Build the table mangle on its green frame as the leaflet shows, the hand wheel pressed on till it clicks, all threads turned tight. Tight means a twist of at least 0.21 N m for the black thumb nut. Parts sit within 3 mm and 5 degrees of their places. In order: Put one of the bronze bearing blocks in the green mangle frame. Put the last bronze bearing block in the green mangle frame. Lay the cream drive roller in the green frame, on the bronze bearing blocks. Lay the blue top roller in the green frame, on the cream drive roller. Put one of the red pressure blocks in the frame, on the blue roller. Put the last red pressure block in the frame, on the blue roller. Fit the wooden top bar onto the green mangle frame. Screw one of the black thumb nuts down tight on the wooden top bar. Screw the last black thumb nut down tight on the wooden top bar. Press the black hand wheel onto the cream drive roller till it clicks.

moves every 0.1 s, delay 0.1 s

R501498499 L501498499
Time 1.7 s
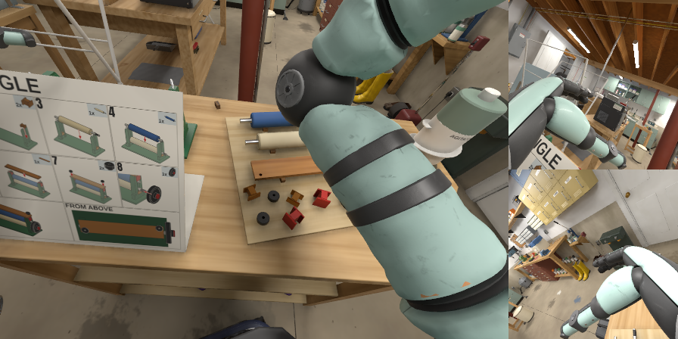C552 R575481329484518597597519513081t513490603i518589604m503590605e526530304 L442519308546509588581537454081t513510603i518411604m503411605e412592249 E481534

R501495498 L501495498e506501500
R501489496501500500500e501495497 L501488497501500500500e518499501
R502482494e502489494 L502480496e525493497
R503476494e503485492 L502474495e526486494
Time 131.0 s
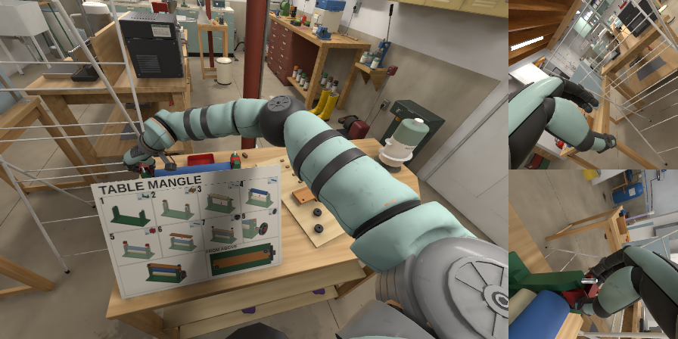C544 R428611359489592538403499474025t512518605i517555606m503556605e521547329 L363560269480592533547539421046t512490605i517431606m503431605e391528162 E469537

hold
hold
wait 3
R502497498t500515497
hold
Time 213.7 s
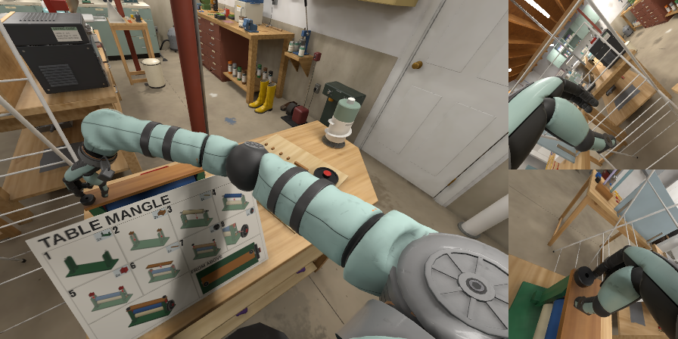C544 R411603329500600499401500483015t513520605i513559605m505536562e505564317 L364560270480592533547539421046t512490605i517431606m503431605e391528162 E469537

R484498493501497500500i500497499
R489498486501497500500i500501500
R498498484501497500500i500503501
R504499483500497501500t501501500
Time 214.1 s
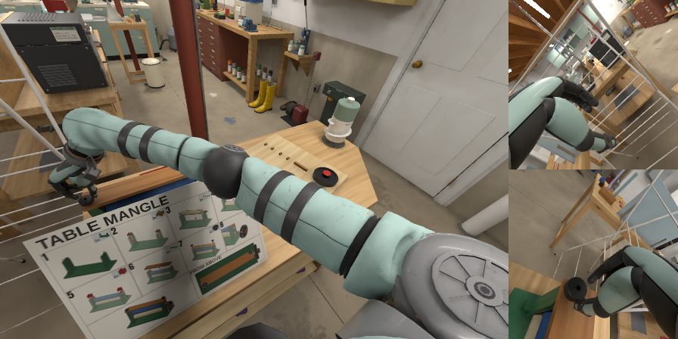C544 R407603325501600500402501479019t508516605i513558605m505536562e499562312 L364560269480592533547539421046t512490605i517431606m503431605e392528162 E469537

R504499480500496501500t505504500
R502498479500496500500t508507500e501501501
R510498485499497500500t508511499e509502508
R519498496499497500500t506512499e519506515
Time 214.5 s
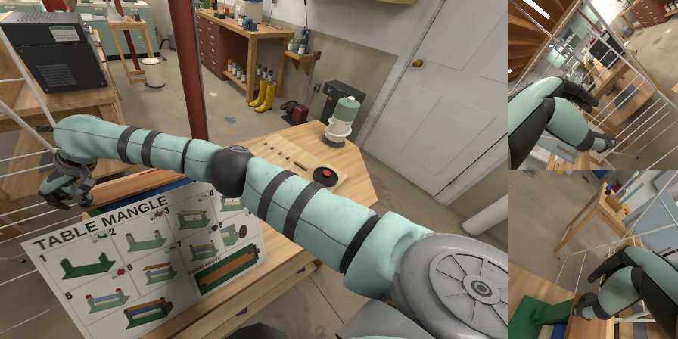C544 R409603318500600500404500474017t513518605i513559606m505536563e502564315 L363560269480592533547539421046t512490605i517431606m503431605e391528162 E469537

R519499507500497500500t501503500
R513500513500496500500t498499500
R504498514499496500500
R498498515500497500500t498498500
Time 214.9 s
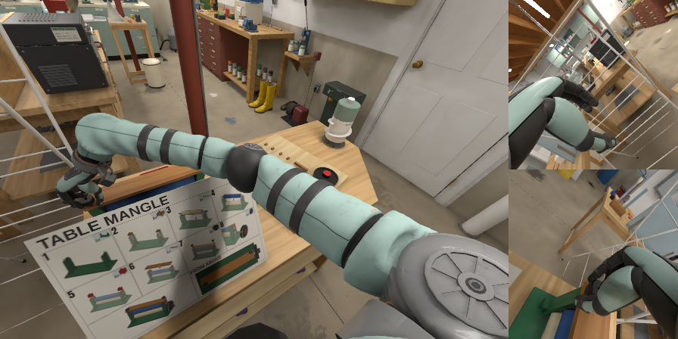C544 R413603323500600499405500467017t513520604i514564606m505536563e506565318 L363560270480592533547539421046t512490605i517431606m503431605e391528163 E469537

R498499519501497500500
R499499520500497500500i499492499
R492499513500497500500i500489498
R487499501500498500500i500490498
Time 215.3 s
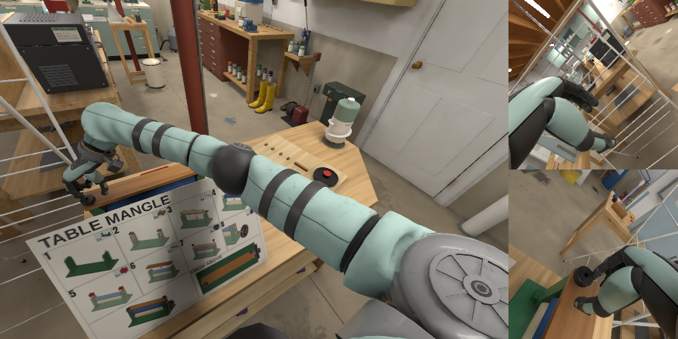C544 R409604329500600499407500463015t513520604i513558605m505536562e498560310 L364560270480592533547539421046t512490605i517431606m503431605e391528162 E469537

R493499494501499500500i500498500
Ri500502501e489492485
hold
hold
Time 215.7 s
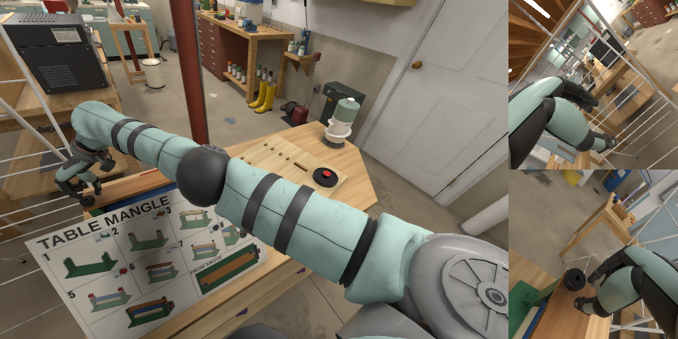C544 R408604329500600500407500462015t513520604i513559605m505536562e491555303 L363561270480592533547539421046t512490605i517431606m503431605e392528163 E469537

hold
hold
hold
R498496491e500502501
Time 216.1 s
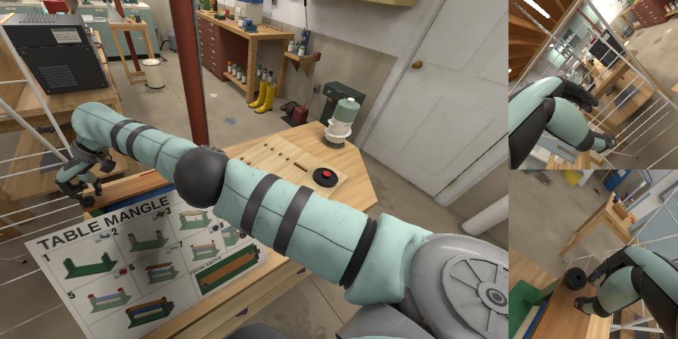C544 R407604328500600500407500462016t513520604i513559606m505536562e490555302 L363561270480592533547539421046t512490605i517431606m503431605e391528163 E469537

R496495485e503505505
R501497485e515512519
R507497484e522516526
R508498480t506504500e517513518
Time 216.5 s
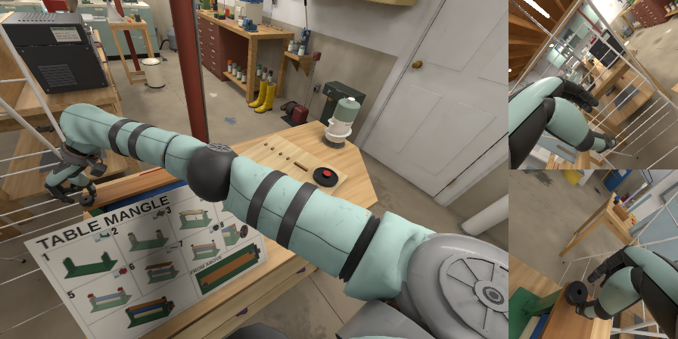C544 R407603323501600500407501462021t506514604i513559606m505536562e497559309 L364560269480592533547539421046t512490605i517431606m503431605e392528162 E469537

R506497478t509507500
R512497485t510511500
R519498498500500500500t506512499
R517499509t501503500
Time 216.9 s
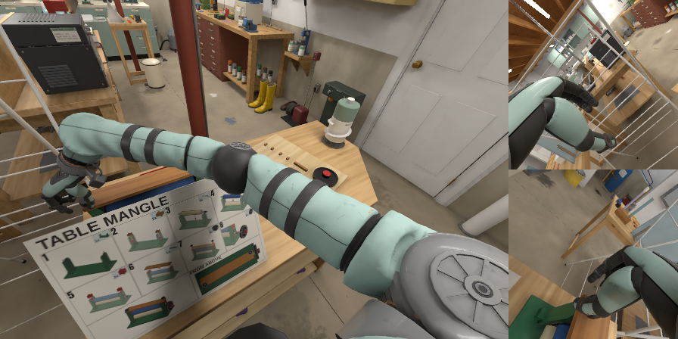C544 R412603318500600501407501462014t515521605i513559606m505536562e504563317 L363560269480592533547539421046t512490605i517431606m503431605e392528163 E469537

R511500515t498499500
R503498515t497497500
R497498513
R497498518
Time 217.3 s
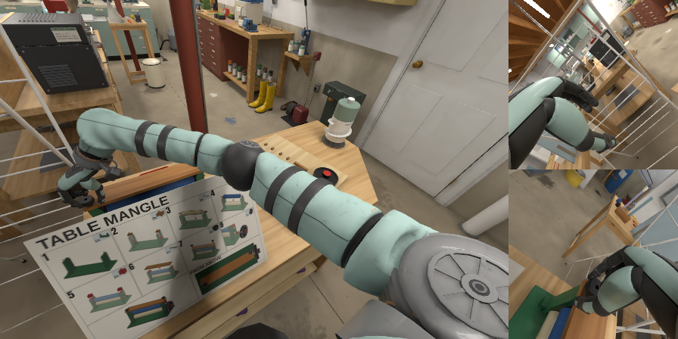C544 R413603324500600500408500462018t513520604i514565606m505536563e504563317 L363560270480592533547539421046t512490605i517431606m503431605e391528163 E469537

R499499520i499493499
R493499513i499489498
R486499500i500489498
R487498489i500497499e464479456
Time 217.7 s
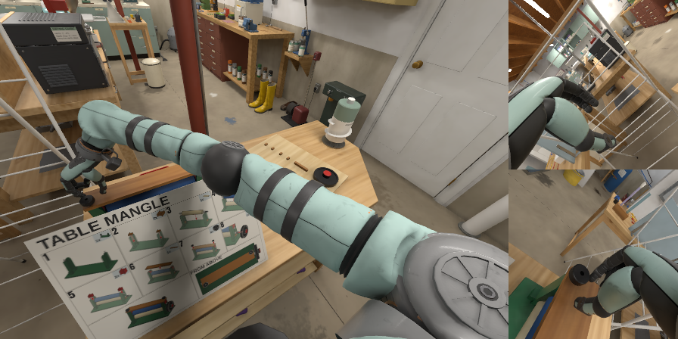C544 R408604328500600499407500462015t513519604i513558605m505536562e494557306 L364560270480592533547539421046t512490605i517431606m503431605e391528162 E469537

R492497484i500501500e486492482
R500498484i500502501e514509519
R508499485i500502501e526515532
R509499482t506504500e520511522
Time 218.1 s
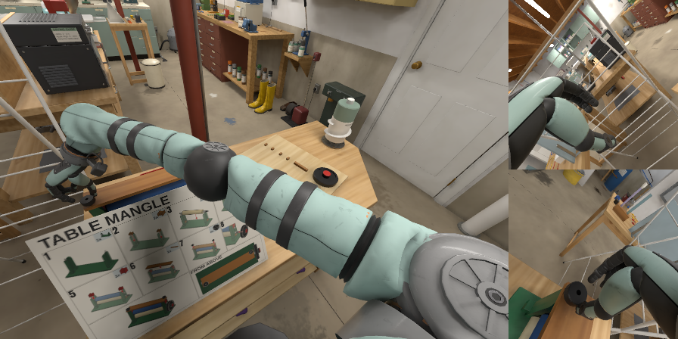C544 R407603323501600501407501462021t506514604i513559605m505536562e496558309 L364560270480592533547539421046t512490605i517431606m503431605e392528162 E469537

R505499478t509507500e511506512
R509498483t510510500e513505513
R518498495t507512499
R519498507t501504500
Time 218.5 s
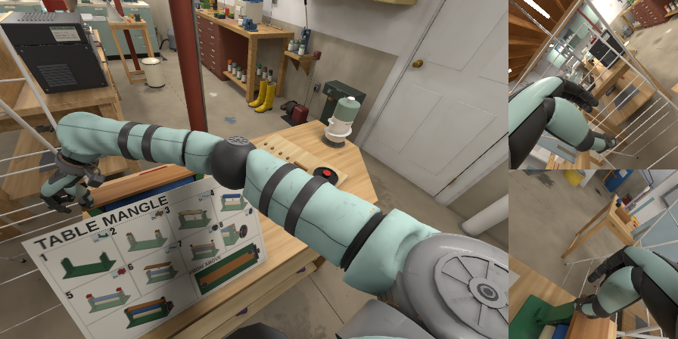C544 R411603318500600501407501462015t515521604i513560605m505536562e504560318 L363560269480592533547539421046t512490605i517431606m503431605e392528163 E469537

R513499514t498499500
R505499515
R497498513
R497498517t499499500
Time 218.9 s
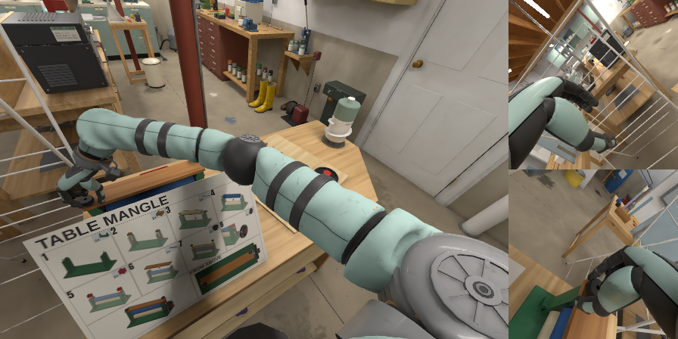C544 R413603324500600500408500462019t513520604i514566606m505536563e504560318 L363560270480592533547539421046t512490605i517431606m503431605e391528163 E469537

R499499521i499493499
R494499515i499490499
R486499502i500488498
R486498491i500495499e465484457
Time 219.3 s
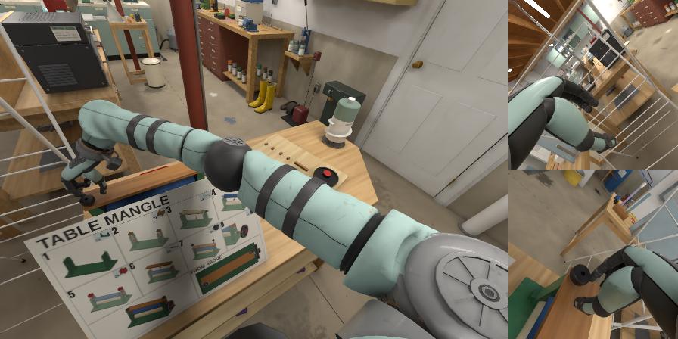C544 R409604328500600499407500462015t513520604i513558605m505536562e494557307 L364560269480592533547539421046t512490605i517431606m503431605e391528162 E469537

R491498484i500501500
R498496484
R507497485
R509499483
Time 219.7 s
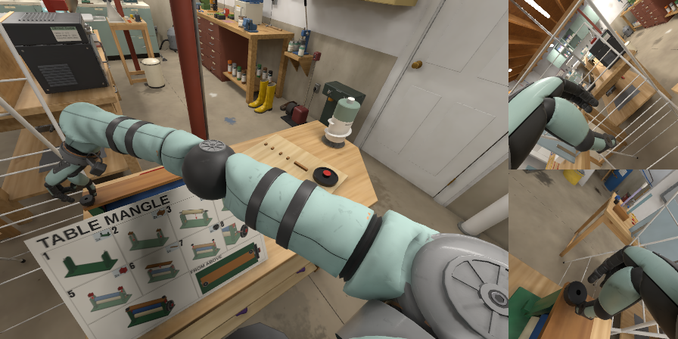C544 R407603324501600501407501462020t506515604i513559605m505536563e496556309 L364560269480592533547539421046t512490605i517431606m503431605e392528162 E469537

R506498478t508506500
R509498481t510509500
R517498492t509513499
R519499506t503506499
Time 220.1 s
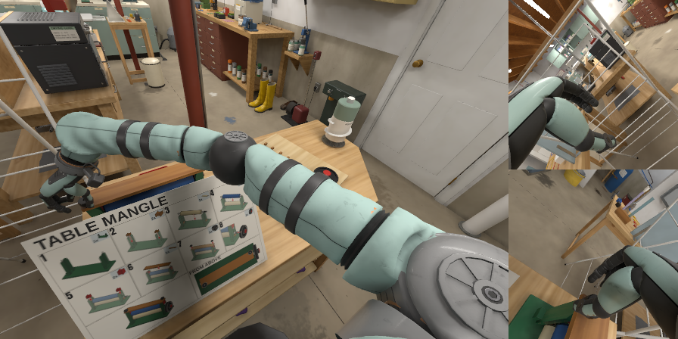C544 R411603318500600501407501462015t515520605i513559605m505536563e504557318 L363560269480592533547539421046t512490605i517431606m503431605e392528162 E469537

R514499513t498500500
R506498515t497497500
R498498514
R497499517
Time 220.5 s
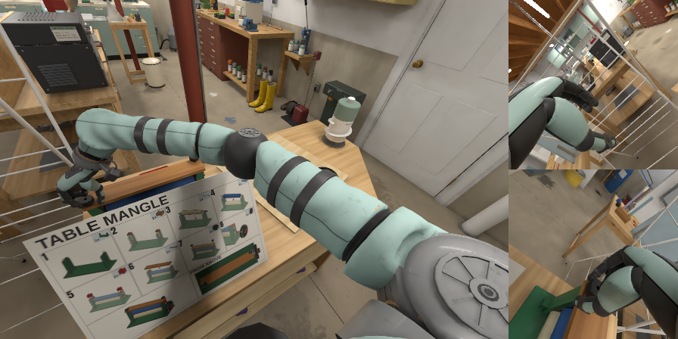C544 R413603323500600500408500462018t513520604i514565606m505536563e504558318 L363560269480592533547539421046t512490605i517431606m503431605e391528163 E469537

R499499520i499494499
R495499516i499490499
R487499504i500488499
R486498492i500495499e463489455
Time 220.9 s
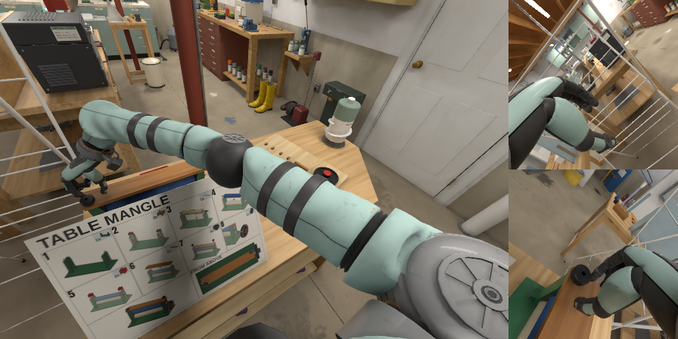C544 R409604329500600499407500462016t513519604i512559605m505536562e495556308 L364560269480592533547539421046t512490605i517431606m503431605e391528162 E469537

R491498484i501500500e481493474
R497496484i500502500e507499508
R506498485e522502529
R509499483t504505500
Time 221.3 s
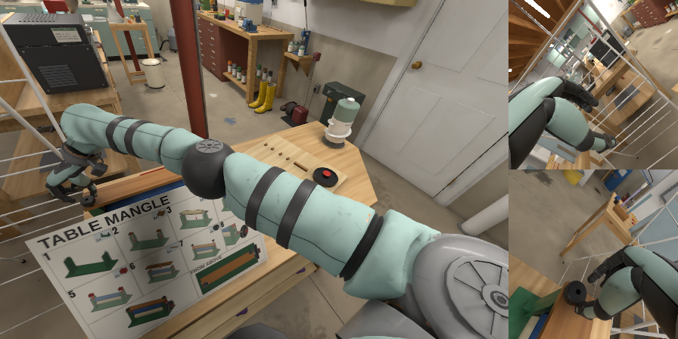C544 R407604323501600501407501462021t506513604i513559605m505536563e496555309 L364560270480592533547539421046t512490605i517431606m503431605e392528162 E469537

R506498478t508507500
R508498481t509509500
R516498492t508512499
R519499504t502506500
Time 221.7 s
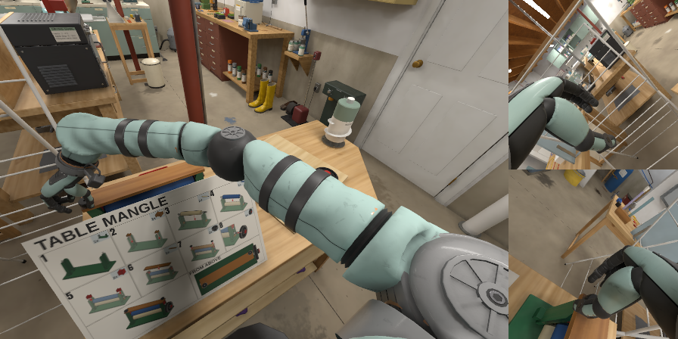C544 R411604318500600501407501462015t515520604i513559605m505536563e503554318 L363560269480592533547539421046t512490605i517431606m503431605e392528163 E469537

R515499512t499500500
R507499515t498498500
R499498514t498498500
R497498516
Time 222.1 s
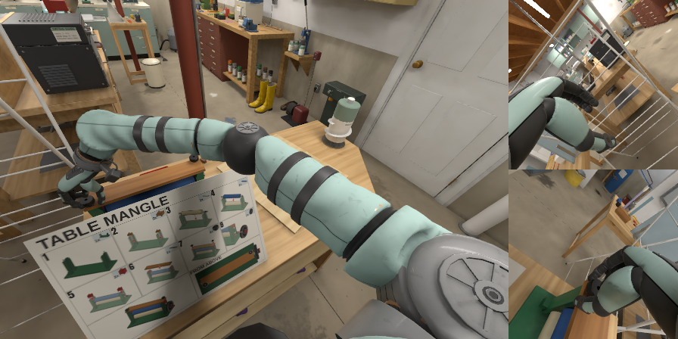C544 R413604324500600500408500462018t513520604i514566606m505536563e505555319 L363560270480592533547539421046t512490605i517431606m503431605e391528163 E469537

R499499521t499499500i499495500
R496499518i499491499
R489499507i500488499
R487498496i500492499e459495450
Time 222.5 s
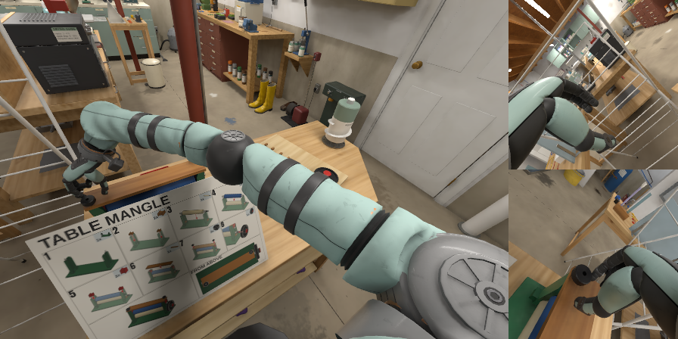C544 R410604329500600499408500462016t513519604i513559605m505536563e496555309 L364560270480592533547539421046t512490605i517431606m503431605e391528162 E469537

R493498493i500499500e473495463
Ri500502500e492499486
hold
hold
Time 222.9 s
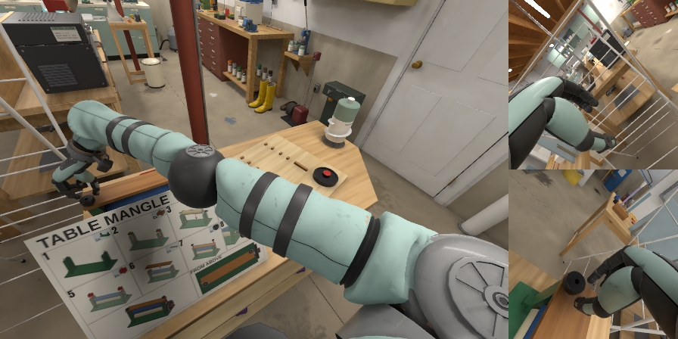C544 R407604328500600500407500462016t513519604i513559605m505536563e489554301 L364560270480592533547539421046t512490605i517431606m503431605e392528163 E469537

hold
R500498494e496499492
R497497488e498500496
R500496487e518507525
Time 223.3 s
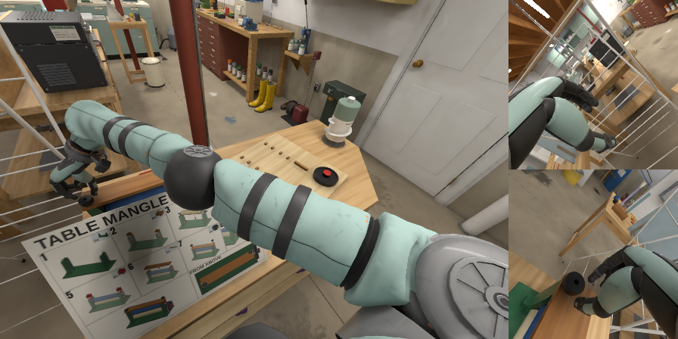C544 R405603326500600501407500462019t511516605i513559605m505536563e489554299 L364560269480592533547539421046t512490605i517431606m503431605e392528162 E469537

R507497487500500501500e530509541
R511501484t503505500
R507499480t508505500
R507498480t512505501
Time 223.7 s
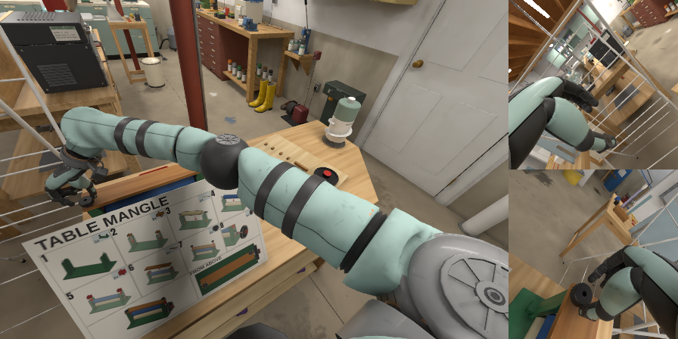C545 R408604320500600501407500462022t502513604i513559605m505536563e499556312 L364560269480592533547538421046t512490605i517431606m503431605e391528161 E469537

R515497488t516509500
R519497500t513512499
R515499511t502503499
R507499515t497499500
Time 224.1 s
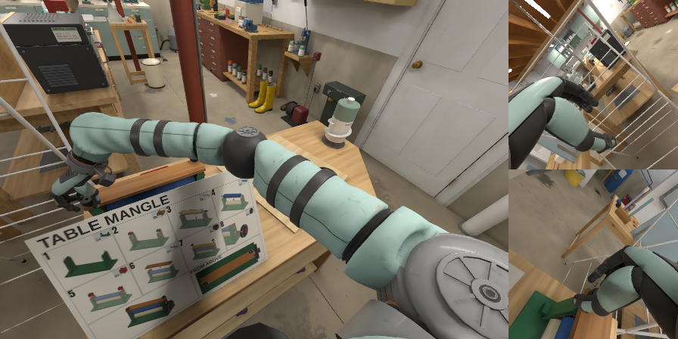C544 R414604322500600500407500462013t517522604i513560605m505536563e507557320 L363560270480592533547539421046t512490605i517431606m503431605e391528163 E469537

R499499515
R496499517t496498501i499499500
R499499522t498499500
R496499522t499499500i497493499
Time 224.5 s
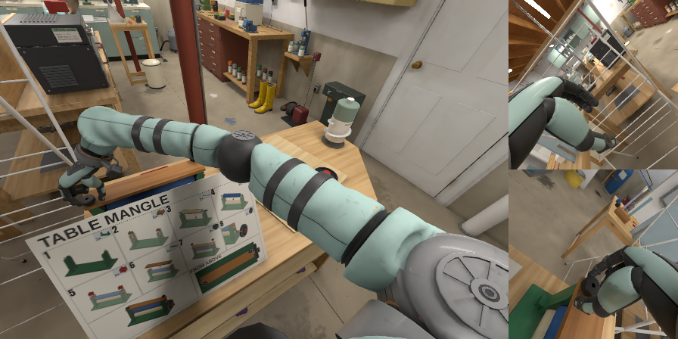C544 R412604329500600500408500462020t513520604i513568606m505536563e503558317 L363560270480592533547539421046t512490605i517431606m503431605e392528164 E469537

R488499512i499488499
R488498499i500492499
R495497493i500499500
hold
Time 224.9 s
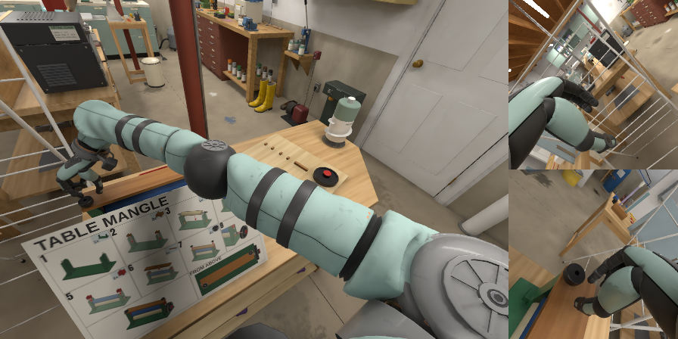C544 R408604329500600500407500462015t513519604i513558605m505536563e492555305 L364560269480592533547539421046t512490605i517431606m503431605e392528162 E469537

Ri500502500
Ri500501500
hold
Rt500498500i500503500
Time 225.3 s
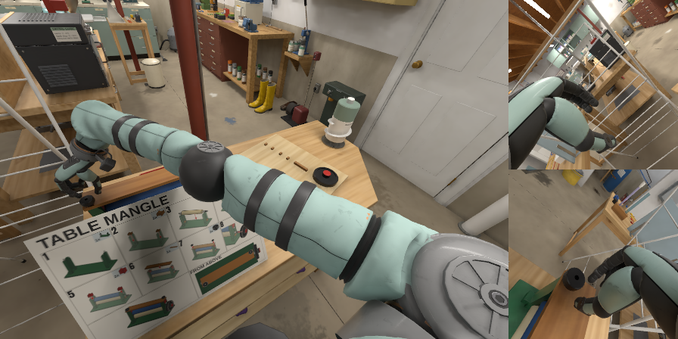C544 R408604329500600500407500462016t513519604i513559605m505536563e492555304 L364560270480592533547539421046t512490605i517431606m503431605e391528162 E469537

R503497495
R507498489
R510499487
R510499488
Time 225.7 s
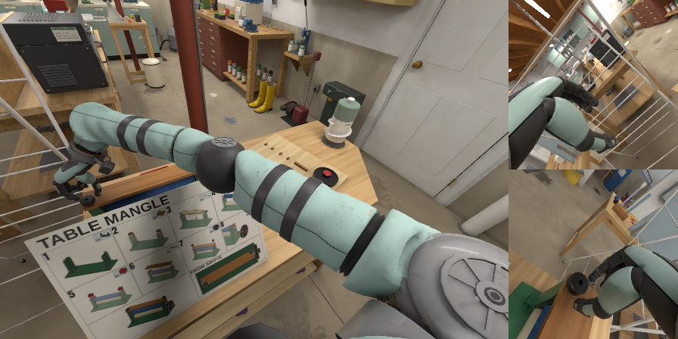C544 R409604326500600501407500462019t513518604i513562605m505536563e499557313 L364560270480592533547539421046t512490605i517431606m503431605e392528163 E469537

R506499492
hold
R502498498
hold
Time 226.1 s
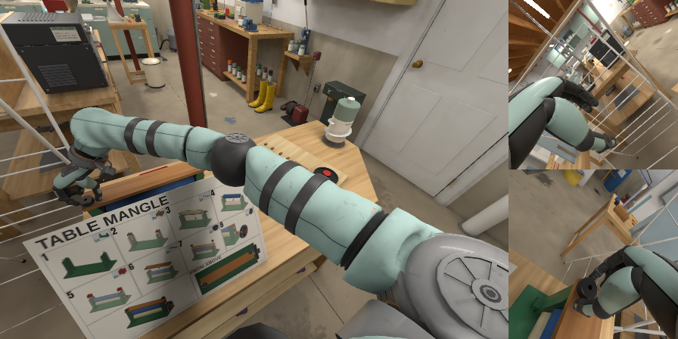C544 R410604324500600500407500462019t513517604i513562605m505536563e501558315 L363560269480592533547539421046t512490605i517431606m503431605e392528162 E469537

hold
Rt500502500i500499500
R502498500t500505500i500496500
R501498500
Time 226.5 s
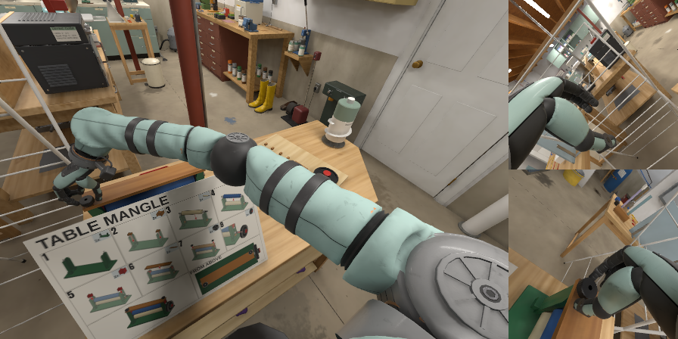C544 R410604324500600500407500462017t513519604i513561605m505536563e501558315 L364560269480592533547539421046t512490605i517431606m503431605e391528162 E469537

Rt500504500i500496500
Rt500499500i500496500
Rt500503499
Rt501515496i502486496m500500498
Rt503526491i504477491m500500497
Rt503528489i504473489
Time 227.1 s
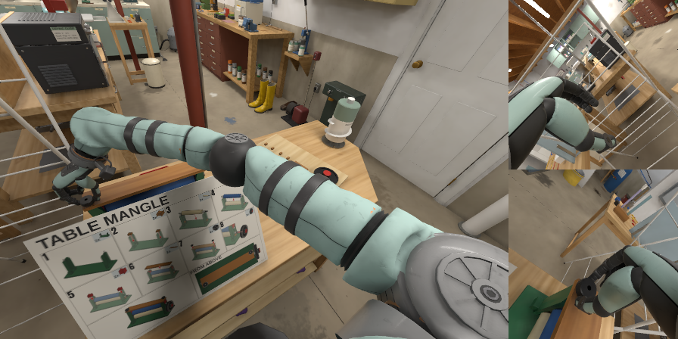C544 R410604324500600500407500462011t513523604i514557605m505536561e501558315 L364560269480592533547539421046t512490605i517431606m503431605e392528162 E469537

Rt503528489i504473489m500500497
Rm500500497
hold
Rm500500497
